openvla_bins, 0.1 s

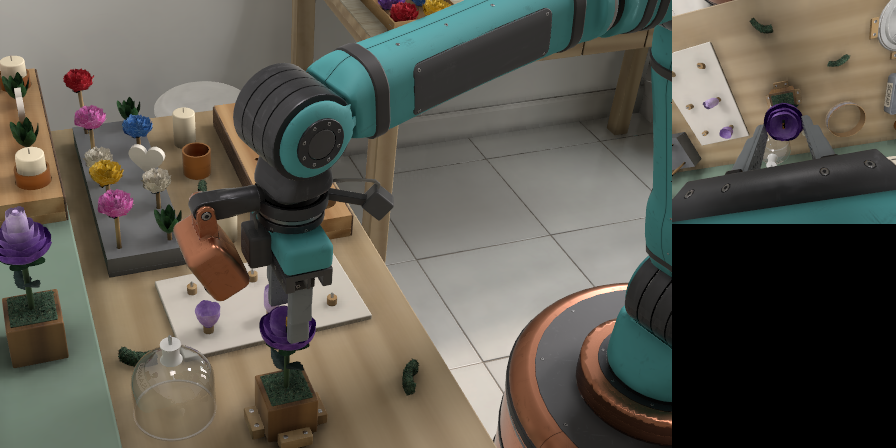R -49 89 1021, -5 81 59, 36 56 -74, 49. Camera 835, 5 -81 -59

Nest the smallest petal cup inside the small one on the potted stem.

127 125 128 128 128 128 127
